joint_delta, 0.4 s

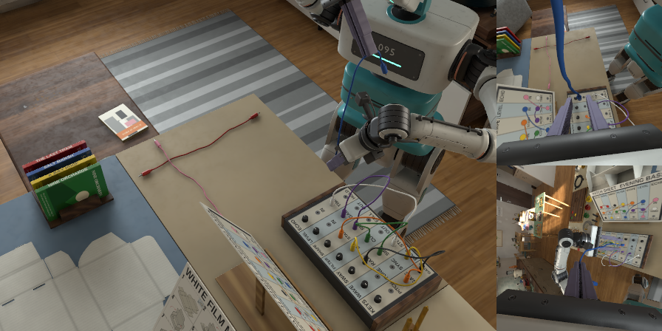R joints 136 23 -82 79 -48 75 -91, 407 61 616, 22 67 -71, -22 -67 -71, 3. L joints 96 34 -76 85 117 -90 -53, 470 69 326, -14 -45 -88, -95 32 -2, 34. Torso joints 381. Base. Camera 1320 452 1325, -53 -41 -75, -62 79 0

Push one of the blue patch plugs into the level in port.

R500500500500500500500497 L490493497514491517513500 B500500500
